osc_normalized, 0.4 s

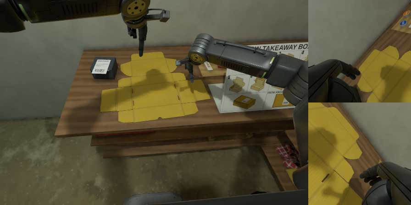R 620 -210 956, -9 -15 -98, 100 0 -9, 81, tips 13 -10 103, 18 89 104, 3 90 105, -11 90 102, -24 88 86. L 588 -1 1130, -2 4 -100, -100 9 3, 81, tips 13 11 103, 20 -89 104, 5 -90 105, -8 -33 56, -17 -32 51. Base. Head -5 53. Camera 129 -7 1416, 59 -5 -80, -8 -100 0

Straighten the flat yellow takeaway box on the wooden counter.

[0.101, -0.093, -0.119, -0.011, 0.007, 0.012, -1.00, 0.000, 0.000, 0.000, 0.000, 0.000, 0.000, 0.000, 0.000, 0.000, 0.000, 0.000, 0.000, 0.000, 0.000, 0.000, 0.113, 0.366, -0.401, 0.043, 0.025, -0.100, -1.00, 0.000, 0.000, 0.000, 0.000, 0.000, 0.000, 0.000, 0.000, 0.000, 0.000, 0.000, 0.000, 0.000, 0.000, 0.000, 0.000, 0.000, 0.000, 0.000, 0.000]
